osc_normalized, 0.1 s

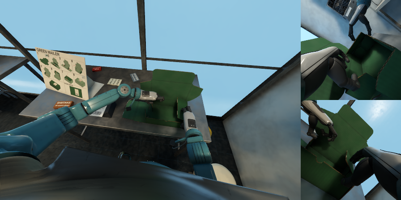R 392 -113 93, 52 7 -85, 85 -1 53, 65, tips 13 9 124, 20 88 125, 4 89 125. L 479 42 83, 30 -42 -86, -8 89 -46, 29, tips 16 -16 108, 16 -78 108, 7 -43 74. Base. Head 11 53. Camera 107 13 596, 59 11 -80, 19 -98 0

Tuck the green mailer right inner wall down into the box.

[0.000, 0.046, -0.038, -0.026, 0.091, 0.005, 0.03, 0.000, 0.000, 0.000, 0.000, 0.000, 0.000, 0.000, -0.007, 0.000, 0.000, 0.000, 0.000, 0.000, 0.000, 0.000, 0.21, 0.000, 0.000, 0.000, 0.000, 0.000, 0.000, 0.000, 0.000, 0.000, 0.000, 0.000, 0.000, 0.000, 0.000]
